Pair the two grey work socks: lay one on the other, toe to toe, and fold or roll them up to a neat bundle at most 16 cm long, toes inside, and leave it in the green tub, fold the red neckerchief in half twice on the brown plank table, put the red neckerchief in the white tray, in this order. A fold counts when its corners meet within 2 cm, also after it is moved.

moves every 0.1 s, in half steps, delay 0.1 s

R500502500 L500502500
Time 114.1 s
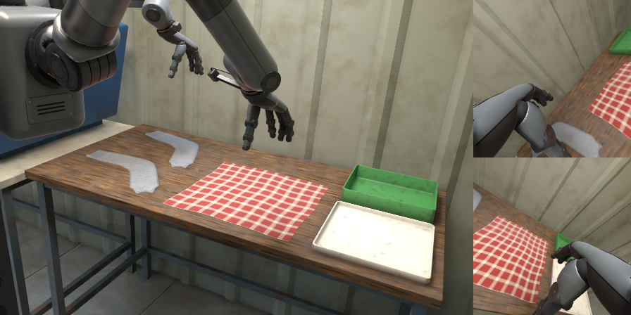C522 R522577485500600499565501576096t517487622i529606624m506607625r482607621e467476410 L464559590500600500434500424096t517513622i529394623m506393625r482393621e360510590

R500504502
R499508506502498500500
R497512512502494500500
R494518519504490498500
R490524525508488497500
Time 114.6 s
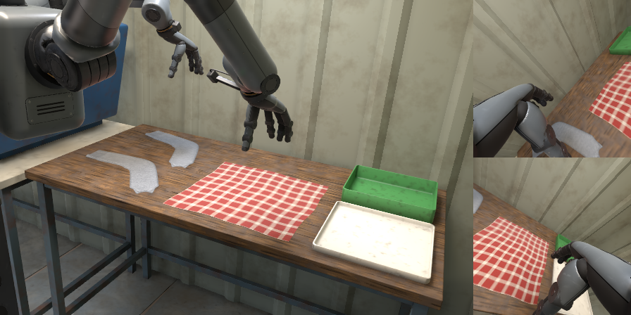C522 R522578486500600500564500577096t517487622i529606624m506607625r482607621e468477409 L464559590500600500434500424096t517513622i529394623m506393625r482393621e360510590

R487530533510484497500
R484534542512482495500
R478536546513480493500
R475538553515480493500
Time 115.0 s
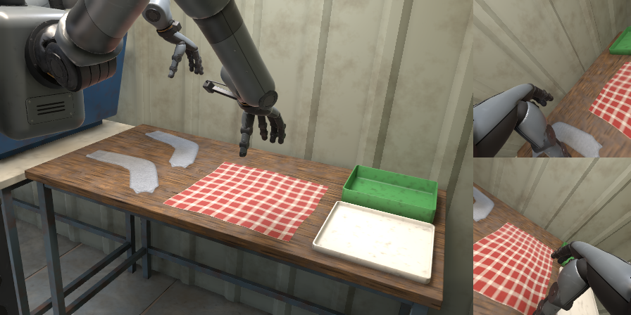C522 R519584493502600507554493584096t517487622i529606623m506607625r482607621e476484407 L464559590500600500434500424096t517513622i529394623m506393625r482393621e360510590

R471538557517480490500e543564488
R468536561519482488500e541574486
R466534563521484486500
R462530564521486486500
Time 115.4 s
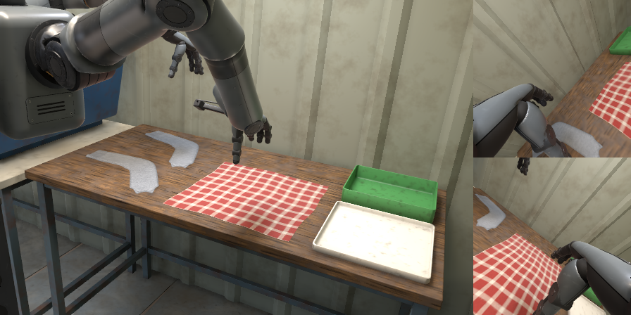C522 R513591505508598520541479589096t517487622i529606623m506607625r482607621e485499404 L464559590500600500435500424096t517513622i529394623m506393625r482393621e360510590

R462526564521490484500
R462522564523492484500
R462518562521496484500e516610502
R465514556519502484500e507610505
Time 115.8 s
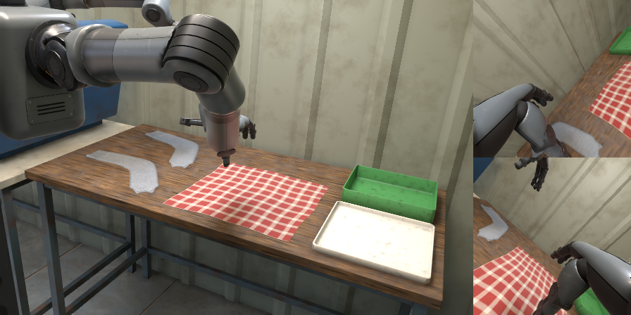C522 R505597520516592536529461587096t517487622i529606623m506607625r482607621e492521403 L464559590500600500434500424096t517513622i529394623m506393625r482393621e360510590

R466508549517506484500e497608506
R470506543513508485500e485612509
R471506537511510487500e477608512
R475504531507514489500e469602517
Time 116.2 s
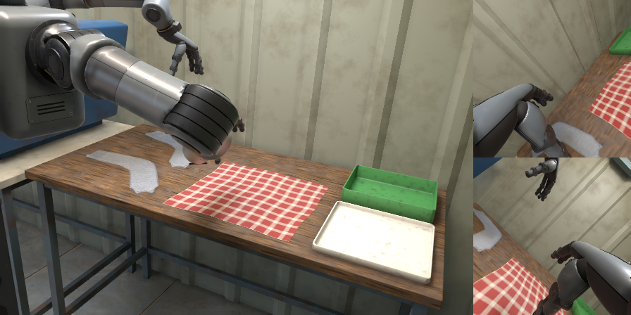C522 R498598531528585545527448581096t517487622i529606623m506607625r482607621e491547405 L464559590500600500435500424096t517513622i529394623m506393625r482393621e360510590

R476502526503516492500e464596521
R478502522501516492500e462586522
R481504516499514494500e458578524
R485504511496514496500e454570522
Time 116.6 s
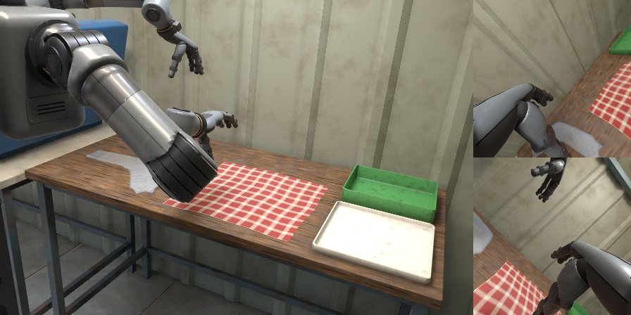C522 R493598537538581545531443576096t517487622i529606623m506607625r482607621e484568409 L464559590500600500434500424096t517513622i529394623m506393625r482393621e360510590

R487502507494514499500e454562524
R486504503494512501500e458552524
R486506503494510501500e462544522
R490504503494508501500e466534521
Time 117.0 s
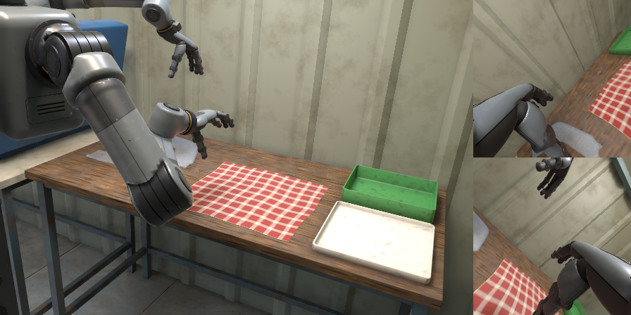C522 R489598539544582538538446575096t517487622i529606623m506607625r482607621e474582414 L464559590500600500434500424096t517513622i529394623m506393625r482393621e360510590

R492504501494506501500e471526517
R494506499496506500500e479520514
R496504500498504500500e487512509
Re495506507
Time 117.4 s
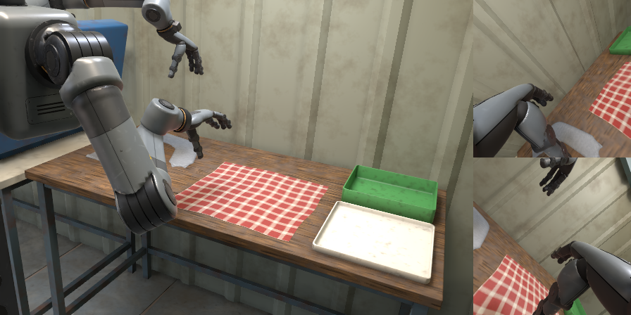C522 R487599539545583532542449575096t517487622i529606623m506607625r482607621e467588417 L464559590500600500434500424096t517513622i529394623m506393625r482393621e360510590

hold
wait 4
R502504500
hold
hold
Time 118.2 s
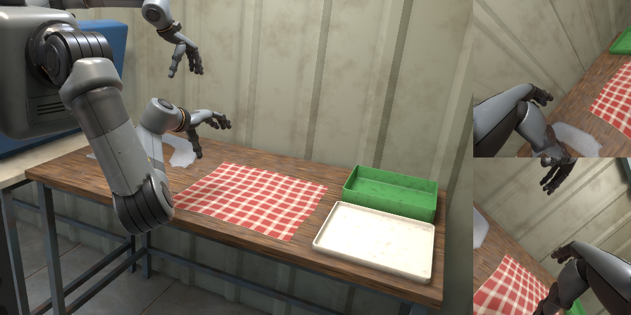C522 R487599539545583531542449575096t517487622i529606623m506607625r482607621e466589418 L464559590500600500434500424096t517513622i529394623m506393625r482393621e360510590

R500504500
L504506498498500498500
L511512489489498493500
L524522476477494486500e504510502
L535530463464488479500e504520504
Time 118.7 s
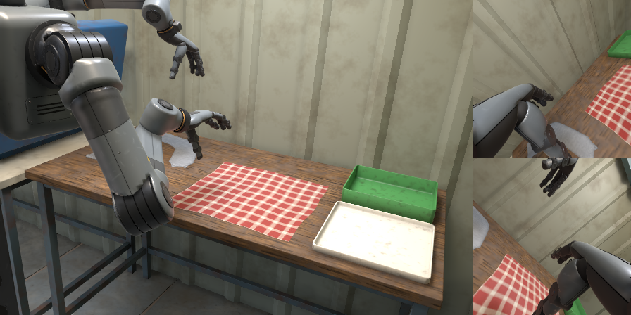C522 R487599539545583531542449575096t517487622i529606623m506607625r482607621e466589418 L466560588504600494435498424096t517513622i529394623m506393625r482393621e360511591

L545534450449482473500e508526503
L555532443435474466500e506534503
L563526440422464461500e504544504
L567516445408456458500e504554504
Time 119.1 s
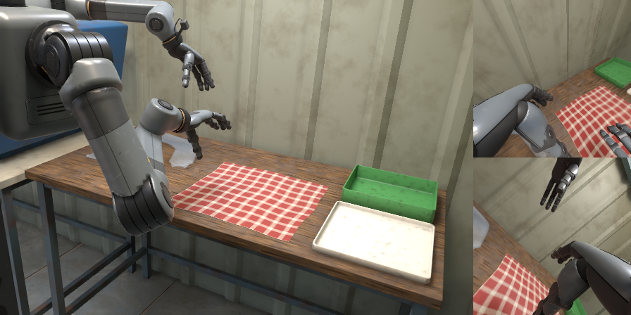C522 R487599539545583532542449575096t517487622i529606623m506607625r482607621e466589418 L477566576528586458446478419096t517513622i529394623m506393625r482393621e361517591

L571506463398446457500e498564502
L569496489388436458500e500564500
R500502500 L500502500500500500500
hold
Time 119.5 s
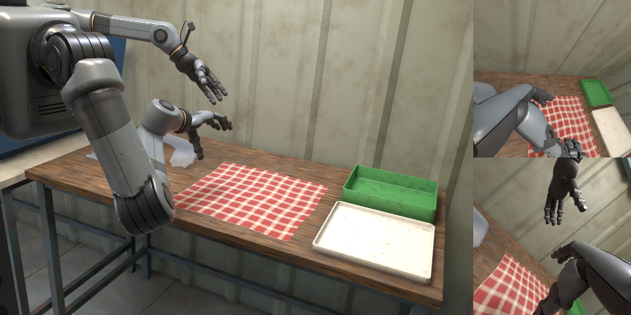C522 R488599539545584532542449575096t517487622i529606623m506607625r482607621e466589418 L488566569553555436457452423096t517513622i529394623m506393625r482393621e362526592

R496500502 L498498502
hold
hold
hold
